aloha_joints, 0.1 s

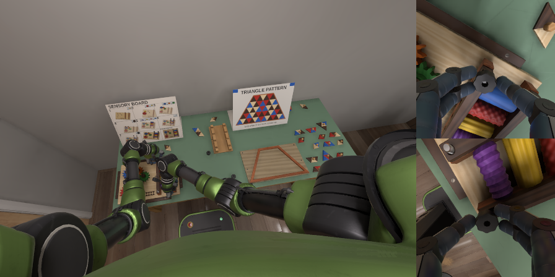R joints -49 17 58 36 -91 64, 327 155 83, 1 -1 -100, 94 -35 1, 26, tips 0 -21 146, 12 19 147, -12 24 147. L joints 11 8 71 41 -73 92, 521 242 83, 0 1 -100, 41 -91 0, 24, tips 0 22 146, 12 -20 147, -12 -20 146. Torso joints 837. Base. Camera 98 -8 1025, 48 -8 -87, -16 -99 0
[0.199, 0.139, 1.232, 0.710, -1.269, 1.611, 0.19, 0.000, 0.022, 0.146, 0.012, -0.020, 0.147, -0.012, -0.020, 0.146, -0.847, 0.299, 1.013, 0.634, -1.596, 1.124, 0.20, 0.000, -0.021, 0.146, 0.012, 0.019, 0.147, -0.012, 0.024, 0.147, 0.837, 0.000, 0.000, 0.000]

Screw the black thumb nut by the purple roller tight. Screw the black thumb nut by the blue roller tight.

[0.191, 0.273, 1.050, 0.629, -1.628, 1.095, 0.06, 0.000, 0.017, 0.144, 0.012, -0.018, 0.146, -0.012, -0.018, 0.145, -0.841, 0.161, 1.201, 0.705, -1.234, 1.652, 0.15, 0.000, -0.016, 0.144, 0.012, 0.015, 0.145, -0.012, 0.017, 0.145, 0.837, 0.000, 0.000, 0.000]
